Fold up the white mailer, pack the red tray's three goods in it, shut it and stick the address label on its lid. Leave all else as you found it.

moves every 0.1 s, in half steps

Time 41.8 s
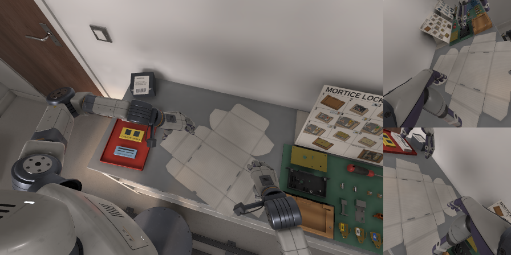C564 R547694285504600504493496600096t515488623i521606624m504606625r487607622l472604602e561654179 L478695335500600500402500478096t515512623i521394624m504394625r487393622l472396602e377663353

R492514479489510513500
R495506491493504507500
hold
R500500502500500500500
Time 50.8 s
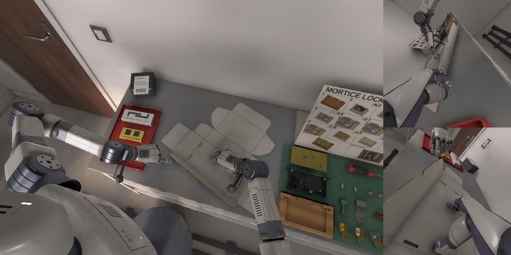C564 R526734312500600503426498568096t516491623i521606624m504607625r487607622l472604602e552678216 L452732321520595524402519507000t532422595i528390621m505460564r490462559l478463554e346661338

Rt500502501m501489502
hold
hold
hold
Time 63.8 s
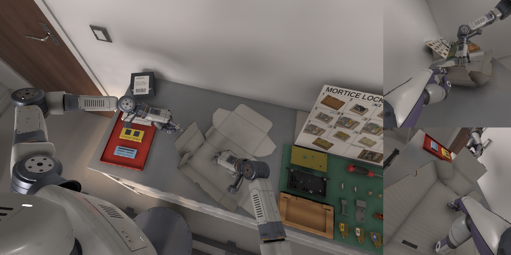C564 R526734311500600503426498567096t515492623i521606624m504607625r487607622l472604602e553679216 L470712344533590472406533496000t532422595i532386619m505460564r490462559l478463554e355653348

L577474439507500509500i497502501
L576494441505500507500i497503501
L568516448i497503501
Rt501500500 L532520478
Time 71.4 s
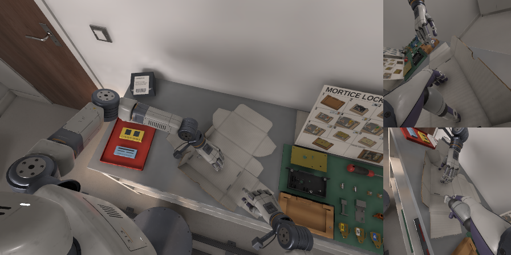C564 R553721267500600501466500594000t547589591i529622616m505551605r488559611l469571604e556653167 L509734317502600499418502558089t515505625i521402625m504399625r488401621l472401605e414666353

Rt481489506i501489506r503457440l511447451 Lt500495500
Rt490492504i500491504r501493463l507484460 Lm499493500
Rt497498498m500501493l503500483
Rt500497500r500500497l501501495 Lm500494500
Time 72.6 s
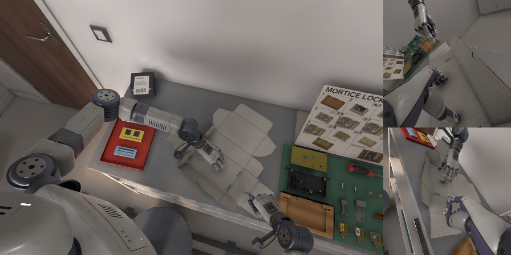C564 R553721267500600501466499594000t532578594i529610621m505540564r490537559l478537555e550665165 L509734317502600500418502558090t515506624i521402625m504399625r488401621l472401605e414666353

Re472554503
Re469558508 Lm500498502
Re465560512 Lm500499502
Re462560517 Lt500492501
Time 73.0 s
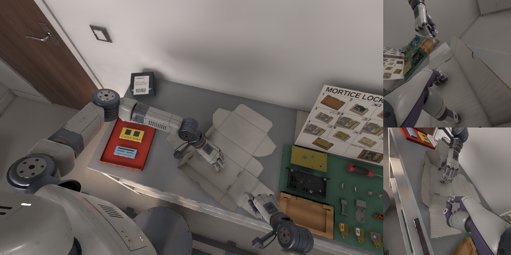C564 R553721267500600501466499594000t532578594i529610621m505540564r490537559l478537555e543678167 L509734317502600499418502558090t515506624i521402625m504399625r488401621l472401605e414666353

R502504500500502500500e457560515
R495518470507506495500e446534468 Lt500492502m500500502
R485534437515510488500e430502414 Lt500491502
R475540422520510484500e398502399 Lt499491502m499500502
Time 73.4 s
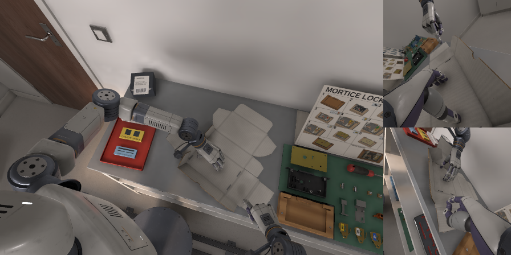C564 R551725258506599508470494595000t532578594i529610621m505540564r490537559l478537555e531685159 L509734317502600499418502558090t516506624i521402625m504400625r488401621l472401605e414666353

R455538425524508481500e353524412 Lm499501501
R438538431524506479500e334518421
R432528466518504484500 Lt499490501
R441516511509502491500
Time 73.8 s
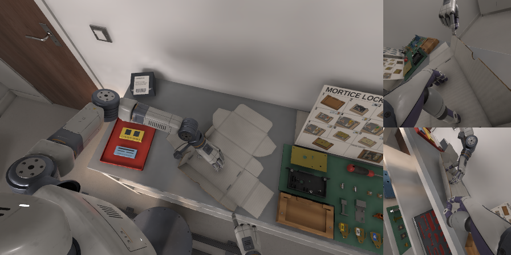C564 R538731248520595524473482594000t532578594i529610621m505540564r490537559l478537555e501688144 L509734317502600500418502558090t514506624i521402625m503399625r488401621l472401605e414666353

R476510537504498496500
R517506542502496498500 Lt500490502m501503502
R537502542500496498500
R541500544500496498500 Lt500489502
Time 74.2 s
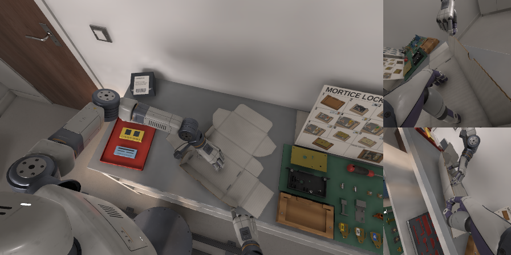C564 R540732256522594525470482594000t532578594i529610621m505540564r490537559l478537555e503692149 L509734317502600499418502558090t515506624i521402625m504400625r488401621l472401605e414666353

R540496550498494500500e550522549 Lm500503502
R537492556493492505500e561522561
R528486565485488508500i499501500 Lm500504502
R516480571479482512500 Lt500488502
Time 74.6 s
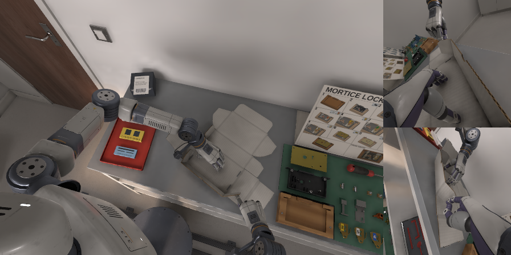C564 R546729268517597520463488592000t532578594i529609622m505540564r490537559l478537555e517696161 L509734317502600499418502558090t515506624i521402625m504400625r488401621l472401605e414666353

R498474567477480513500
R481472559479478512500i499502499 Lm500505502
R467476542481478512500 Lt499487502
R457482529482480514500
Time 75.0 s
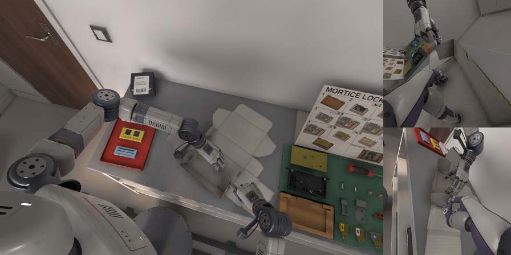C564 R540723278506600506449498586000t532578594i528609622m505540564r490537559l478537555e532696179 L509734317502600499418502558089t515506624i521402625m504400625r488401621l472401605e414666353

R451492516485484512500i500503499
R448500504491488509500
R448510490i501503499 Lt499488501m500505501
R454520481e473512475
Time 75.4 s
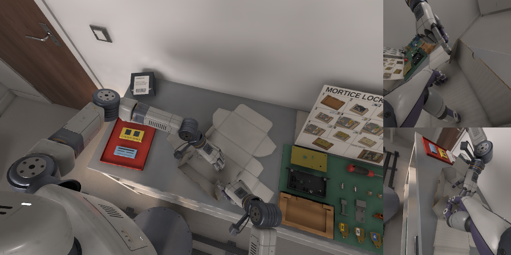C564 R529724277501600500443500582000t532578594i528611621m505540564r490537559l478537555e532697183 L509734317502600499418502558089t515505624i521402625m504400625r488401621l472401605e414666353

R459528479e468512469 Lm500506501
R470528481i502500499
R506504503 Lm500506502
R547476525i502499500
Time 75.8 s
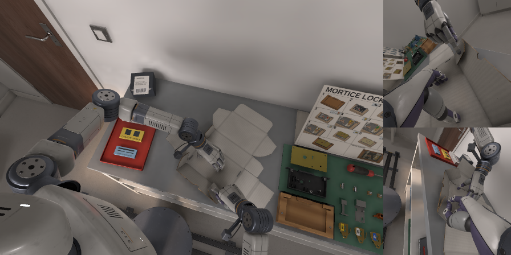C564 R526726275500600501443500582000t532578594i529612620m505540564r490537559l478537555e528698179 L509734317502600500418502558089t515505624i521402625m504400625r488401621l472401605e414666353

R576468527 Lm501507502
R584474512 Lt500488502
R573484486500512500500i499499501
R554494466500526500500
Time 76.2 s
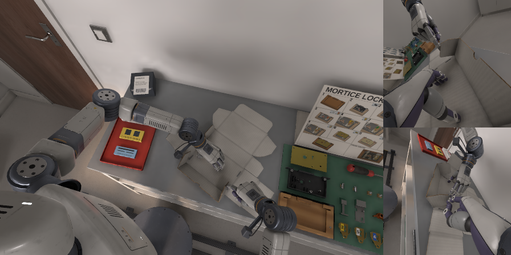C564 R541720275500600501448500586000t532578594i529611621m505540564r490537559l478537555e535694182 L509734317502600499418502558089t515505624i521402625m504401625r488401621l472401605e414666353

R547500468497536494500e489494461 Lm500507502
R555502488493544489500e492500483
R570504512488542483500 Lm500508502
R582506529485538478500
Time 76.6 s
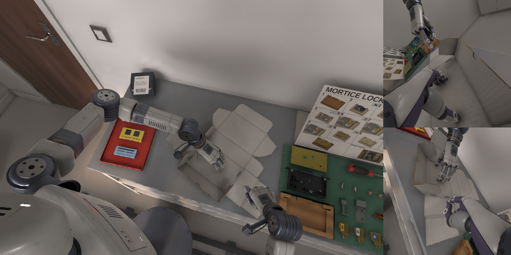C564 R554720273509599493476509597000t532578594i529610621m505540564r490537559l478537555e535694179 L509734317502600499418502558089t515505624i521402625m504400625r488401621l472401605e414666353

R559504525488524483500
R526502513
hold
hold
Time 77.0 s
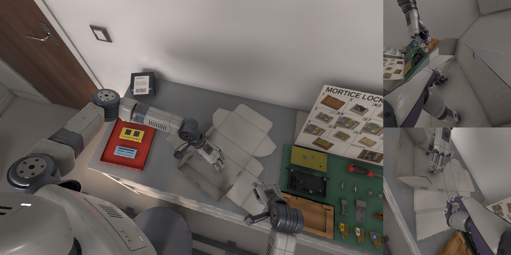C564 R559720275514598489484513598000t532578594i529610621m505540564r490537559l478537555e537693183 L509734317502600499418502558089t515505624i521402625m504401625r488401621l472401605e414666353

R534512530498500496500
R565520559493500491500 Lm500509501
R575524570491500489500 Lm501509501
R566528563491500491500
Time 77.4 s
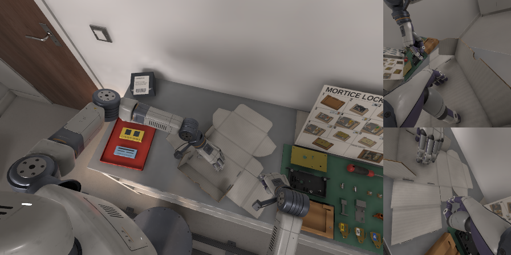C564 R571724286519597484485519597000t532578594i529610621m505540564r490537559l478537555e541692195 L509734317502600499418502558089t515506624i521402625m504401625r488401621l472401605e414666353

R541536540495500494500 Lt499487502
R516544518
R503540506500498498500 Lm500509502
R500528504
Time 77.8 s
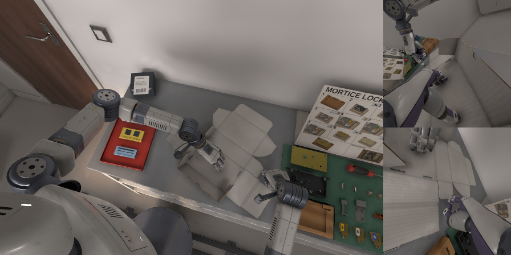C564 R575731289522596483485521597000t532578594i529610621m505540564r490537559l478537555e541693201 L509734317502600499418502558089t515506624i521402625m504401625r488401621l472401605e414666353

R499516506500500500500
R495510509
R493510511
R493510509500500502500
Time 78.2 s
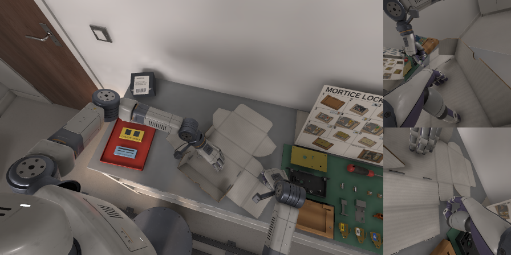C564 R573732290521596484485519597000t532578594i527609622m505540564r490537559l478537555e540694201 L509734317502600499418502558089t515506624i521402625m504401625r488401621l472401605e414666353

R500518504510500515500i502501499
R506524499519500528500i503502499
R507528495524498533500
R506530497526498533500i504504499e481516494
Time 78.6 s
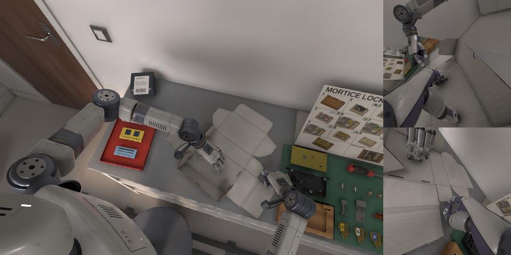C564 R574735290503600500483501599000t532578594i527608622m505540564r490537559l478537555e539695199 L509734317502600499418502558088t515505624i521402625m504402625r488401621l472401605e414666353

R504528500526498533500i504504498 Lm501509501
R500526502524498533500i504504498
R498516504519498528500i504504498 Lt500488501
R494504505517498522500 Lt500489501
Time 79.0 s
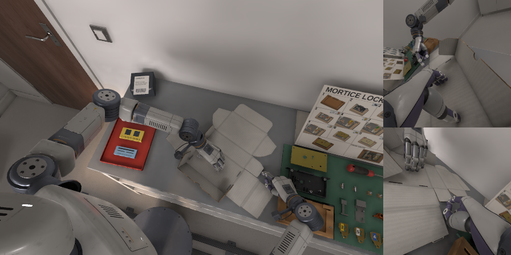C564 R574739290481597517485480597000t532578594i527608622m505540564r490537559l478537555e536698200 L510734317502600499418502558088t515505624i521402625m504402625r488401621l472401605e414666353

R491498509519498524500i505504499
R487494512521498526500 Lm501508502
R480486518516498520500i506505498
R471480526510498513500i506506497 Lm501506502
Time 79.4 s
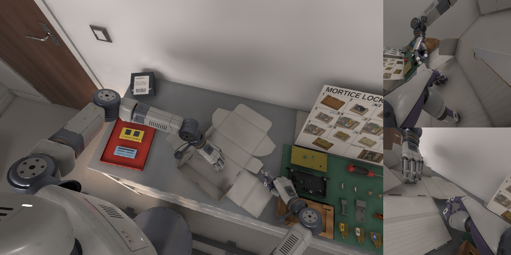C564 R570736293467590529490466593000t532578594i531610621m505540564r490537559l478537555e534699202 L510734317502600499418502558087t515504624i521402625m504403625r488401621l472401605e414666353

R464472534498498496500
R458466539486498483500
R453468544477498472500
R451478546472500469500i500501500 Lm500506501
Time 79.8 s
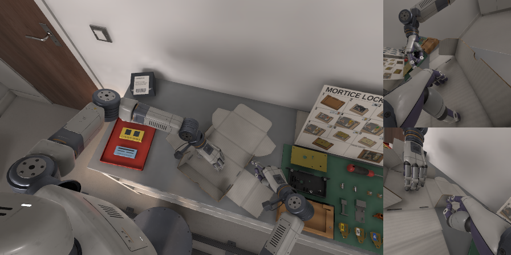C564 R561729300480596518485479597000t532578594i533613620m505540564r490537559l478537555e533699202 L510734317502600500418502557086t515504624i521402625m505403625r488401621l472401605e414666353

R451492548472500467500 Lt499491501
R455508545474500469500i499499501 Lm500505501
R464524536481500478500i499499500 Lt499492502m500505502
R475534525489500489500i498500500
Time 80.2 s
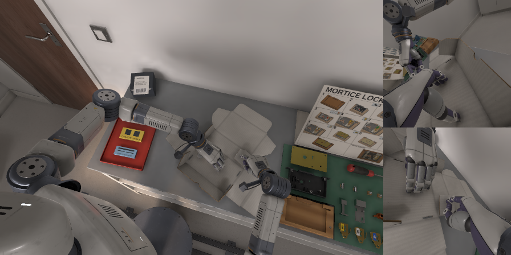C564 R552732308499600502483498598000t532578594i531611621m505540564r490537559l478537555e534699208 L509734317502600499418502558086t515503625i521402625m504403625r488401621l472401605e414666353

R489528513496500496500i498500500
R502510504i498499501 Lm500504501
R519478490i498499501 Lt499493501
R535454476i498498501
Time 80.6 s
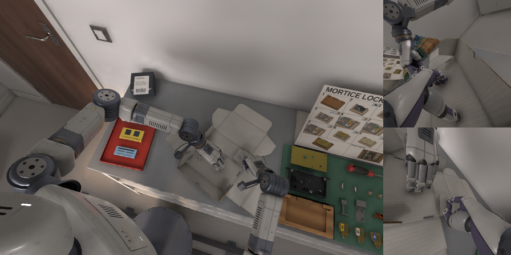C564 R554730307500600501483499599000t532578594i529611621m505540564r490537559l478537555e534699209 L509734317502600500418502558086t515503625i521402625m504403625r488401621l472401605e414666353

R548460464i499500500 Lt499494500
R553476456498500498500i500499500 Lm501503501
R547488436493500495500 Lt499495500
R541490417489500489500 Lm501502502
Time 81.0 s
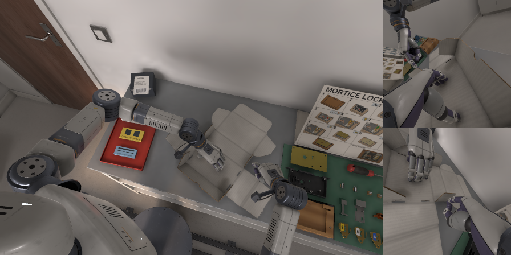C564 R564724294503600498483502599000t532578594i528610622m505540564r490537559l478537555e539695201 L510734317501600499418502558087t515504624i521402625m504403625r488401621l472401605e414666353

R535490403486500485500e509482424 Lt499495501
R532490396484500484500 Lm500502502
R530490396484500484500
R529490404486500483500
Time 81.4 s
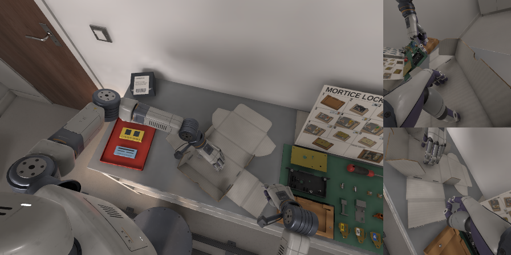C564 R570721271516598488484515598000t532578594i528610622m505540564r490537559l478537555e541690183 L510734317502600499418502558086t515504624i521402625m504403625r488401621l472401605e414666353

R519494441491500489500 Lt499496501m500501501
hold
R504504504
Lm501500501
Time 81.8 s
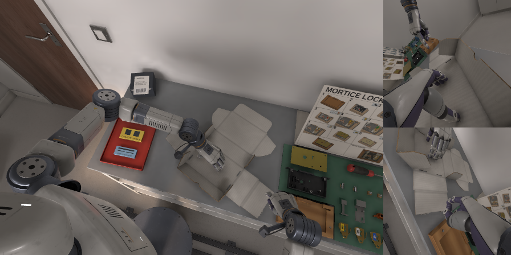C564 R572720266519597485485518597000t532578594i528610622m505540564r490537559l478537555e541686176 L510734317502600499418502558086t515504625i521402625m504403625r488401621l472401605e414666353

Lt500497500
hold
R506508485491500493500 Lm500500502
R515516452479500476500 Lm500499502
R516528446477500472500
